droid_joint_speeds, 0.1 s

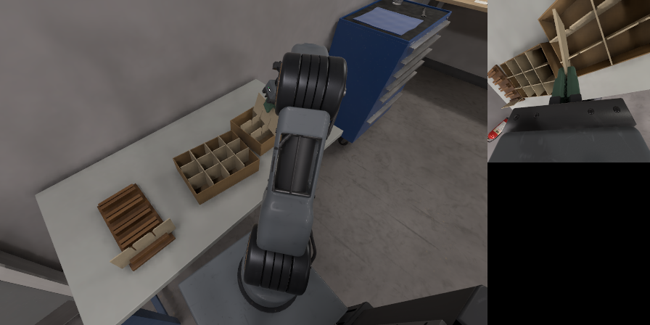R joints 48 31 88 29 59 -47, 469 -334 189, 36 21 -91, -21 -93 -30, 2. Torso joints 527. Base. Camera 0 122 698, 49 -36 -79, -59 -81 0

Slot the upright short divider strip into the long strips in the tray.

[0.23, 0.45, -0.70, -0.27, -0.01, -0.77, 1.00, 0.000, 0.000, 0.000, 0.00]
